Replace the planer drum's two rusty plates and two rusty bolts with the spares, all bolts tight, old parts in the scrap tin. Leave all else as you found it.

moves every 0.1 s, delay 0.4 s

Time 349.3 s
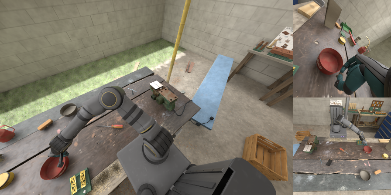C551 R380661271501600496400501492002t515527590i516547591m505537557e465577312 E462552

R478514481
R487508490500501501500
hold
hold
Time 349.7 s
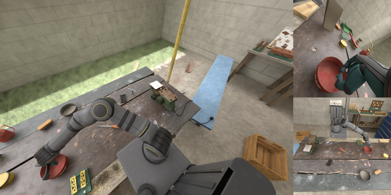C551 R368664261500600496400500494002t515527590i516547591m505537557e456586304 E462552

hold
hold
hold
hold
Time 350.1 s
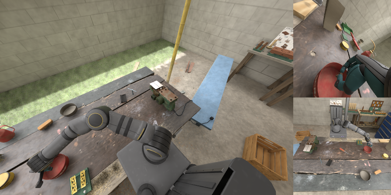C551 R363668256499600496400499495002t515527590i516547591m505537557e452592298 E462552

R501499501
hold
R501498501
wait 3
R496503497
R491507493500501500500
R491507493
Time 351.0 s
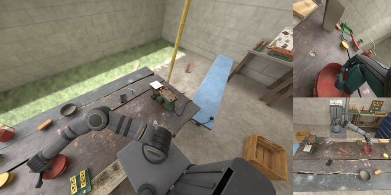C551 R363668256499600496400498495002t515527590i516547591m505537557e452592298 E462552

R494504495
hold
hold
hold
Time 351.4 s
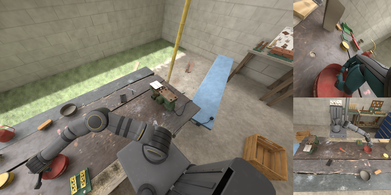C551 R361669255499600496400499496002t515527590i516547591m505537557e452593297 E462552

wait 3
R500510502
R500521503
R500530503
R500533503
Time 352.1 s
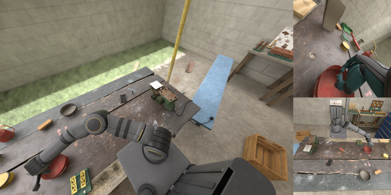C551 R360670253499600496400499496002t515527590i516547591m505537557e451595295 E462552

R500531503e497519497
R500528502e498519498
R501519501
hold
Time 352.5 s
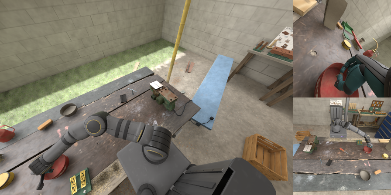C551 R360676254499600496400499496002t515527590i516547591m505537557e450597295 E462552

hold
hold
hold
Ri500498499
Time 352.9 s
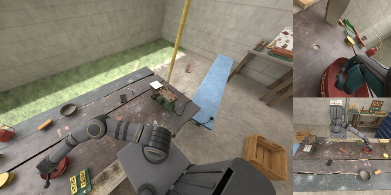C551 R360684254499600496400499496002t515527590i516547591m505537557e449603294 E462552

Rt500501500i500499500
Rt500499500i500501500
Rt500498500i500502500
Rt500497500i500503500
Rt500496500i500505500m500500501
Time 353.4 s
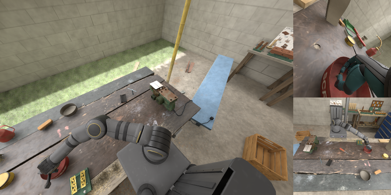C551 R360684254499600496400499496002t515527590i516547591m505537557e449603294 E462552

Rt500498500i499505500m500500503
Rm500500504
Rt500501500m500500504
Rm500500503
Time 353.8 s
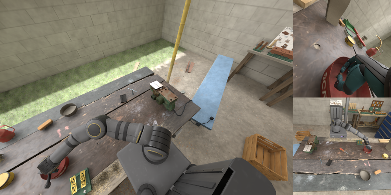C551 R360684254499600496400499496004t514526590i516549591m505537557e449603294 E462552

hold
hold
R500487501m500500501
R501474501
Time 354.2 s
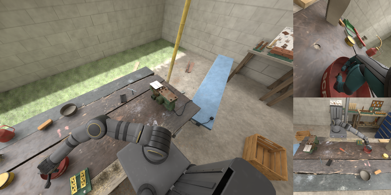C551 R360684254499600496400498496009t514524590i515554591m505537560e449603294 E462552

R504463504
R510459508
R524462521500501500500
R539468533500503499500e526453534
R554475545501504499500e535448539
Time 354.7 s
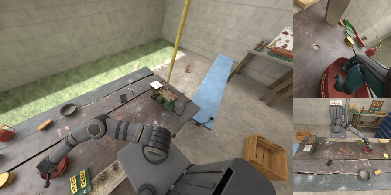C551 R360682254499600496400498496008t514525590i515554592m505537562e449602294 E462552

R564482553501506498500e543447539
R569486557501507497500e549448534
R571488560501508497500e553451528
R570490563501509497500e555455522
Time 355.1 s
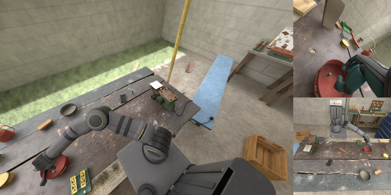C551 R365670259498600496400498497008t514525590i515554592m505537562e453590300 E462552

R565490567501511497500e555460516
R553491574501514496500
R540490581501516496500
R531490586501518496500
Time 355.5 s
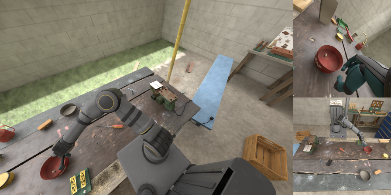C551 R383665275499600497400499503008t514525590i515554592m505537562e467575311 E462552

R528490589501518497500
R530490588501519498500
R534489587501519498500
R539489584501520498500e533493507
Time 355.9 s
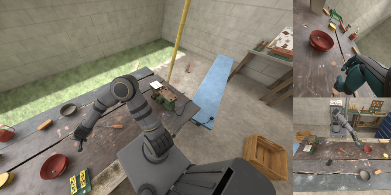C551 R400662296501600498401501516008t514525590i515554592m505537562e482564316 E462552

R544489582501520498500e534495508
R549489579501520498500
R554489576500520498500
R558489572500520498500
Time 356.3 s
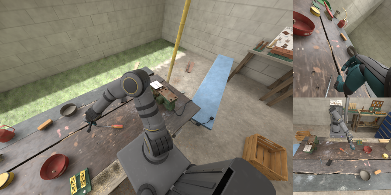C551 R408659322504600499406504535008t514525590i515554592m505537562e492560317 E462552

R562488569500521498500
R567488564500521498500e536496499
R570489560500521498500e536497498
R574489556500520498500
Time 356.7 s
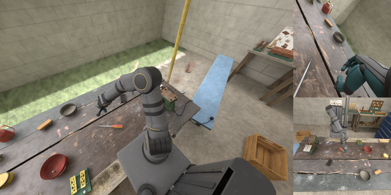C551 R422656347505600498416505553008t514525590i515554592m505537562e502558320 E462552

R577490551500520498500
R580489546500520499500
R582489542500520499500
R585489537499520498500e532499487
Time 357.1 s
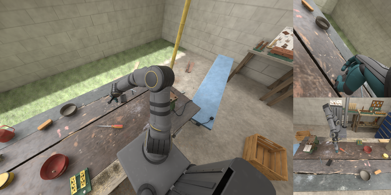C551 R441652367506600497429507570008t514525590i515554592m505537562e513557320 E462552

R587489532499520498500e532500486
R589490525499520498500e531500484
R590489520499520498500
R591489514499519498500
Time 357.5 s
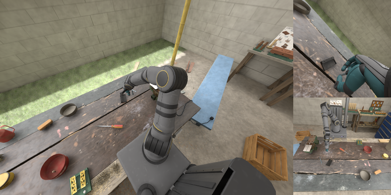C551 R464649382507600495445508583008t514525590i515554592m505537562e523556317 E462552

R591490511499519498500
R587494512498517498500
R581499515498515498500e525510496
R566504519498512498500e523515505
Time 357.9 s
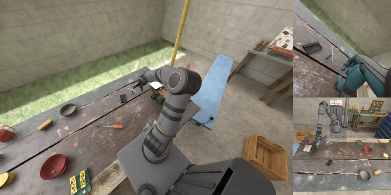C551 R490646391507599493464509593008t514525590i515554592m505537562e532556313 E462552

R550508520499509498500
R531507515
R516505509500503499500
R506502504
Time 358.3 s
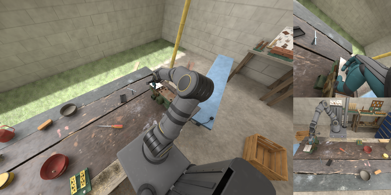C551 R517644395507599490482511598008t514525590i515554592m505537562e540557308 E462552

hold
hold
hold
hold
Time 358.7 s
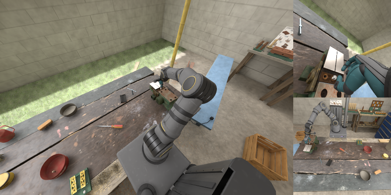C551 R529646400508599488489512599008t514525590i515554592m505537562e544561311 E462552

hold
hold
R499500501
hold
hold
R499500500
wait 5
R500508499501500500500
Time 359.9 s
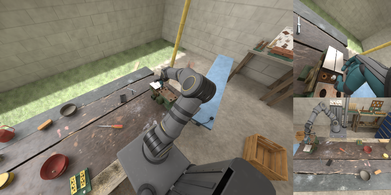C551 R530646400508599488490512599008t514525590i515554592m505537562e544561311 E462552

R501516498501500501500
R501521497
R501521497
R501515498
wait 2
Rt500502500i500497500
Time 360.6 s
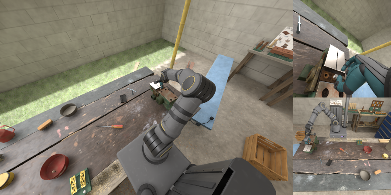C551 R530649400507599489490511599008t514525590i515554592m505537562e544562312 E462552

Rt500504500i500495500
hold
Rt500503500i500495500
Ri500495500
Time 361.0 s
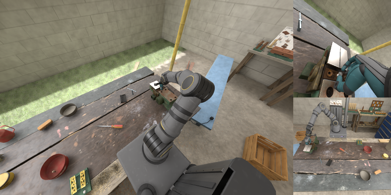C551 R530653399507599489490511599008t514525590i515554592m505537562e544562313 E462552

Rt500497500i500495500
Rt500499499i500499499
Rt501502499i501498498m500500498
Rm500500497
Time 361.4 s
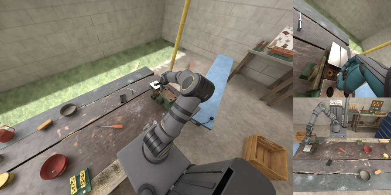C551 R530653399507599489490511599002t514528590i515549592m505537562e544562313 E462552

Ri501497499
Rt500503499i500497499m500500497
Rm500500497
hold
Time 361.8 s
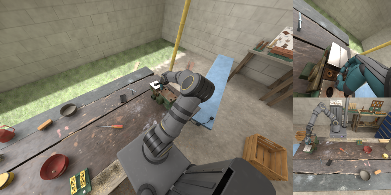C551 R530653399507599489490511599003t514527590i515547592m505537562e544562313 E462552

Rm500500498
hold
hold
hold
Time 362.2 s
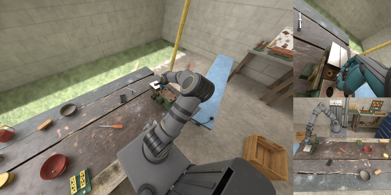C551 R530653399507599489490511599002t514527590i515548592m505537558e544562313 E462552

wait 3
R499501500499485501500
R499501500498471502500
R499501500497459504500e555550495
R499500501496454505500
R499500501496452506500
R499500500496453506500
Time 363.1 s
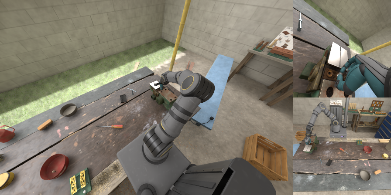C551 R530653399507599489488511599002t514527590i515548592m505537556e545563313 E462552

R499500500497464505500
hold
hold
hold
